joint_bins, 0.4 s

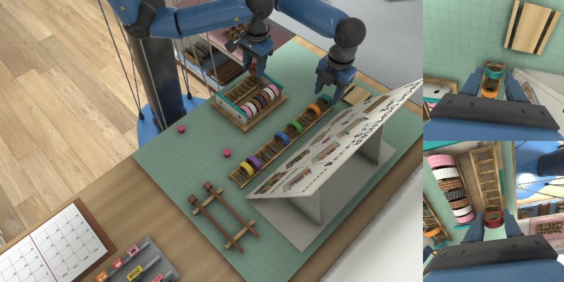R joints -46 8 95 0 -104 -44, 361 74 94, 0 0 -100, -100 0 0, 42. L joints -5 23 69 0 -92 -85, 572 177 64, 0 0 -100, 100 0 0, 52. Torso joints 769. Base. Camera 856 -507 832, -44 34 -83, 67 74 -5

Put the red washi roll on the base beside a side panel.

128 127 111 128 147 128 105 128 129 112 128 142 128 141 128 128 128 128
